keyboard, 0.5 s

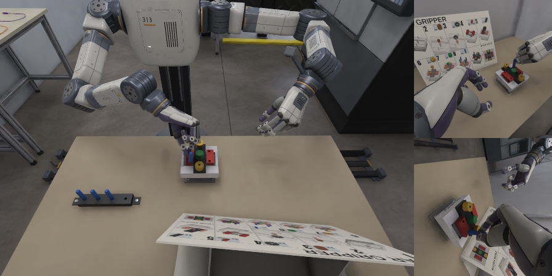R -47 483 387, 14 79 -59, 98 -3 19, 0, tips 14 37 126, 18 47 123, 7 43 70, -10 40 62, -21 39 56. L 173 440 456, -56 82 14, 23 0 97, 32, tips 15 -23 124, 24 -71 125, 6 -71 125, -10 -40 66, -21 -39 59. Camera 607, 1 74 67, 100 -1 0

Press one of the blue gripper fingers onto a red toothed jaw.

R> w2 z16 thumb -1 -23 1 index -2 21 1 middle 0 0 5 ring 0 -1 3 little 0 0 4 L> x1
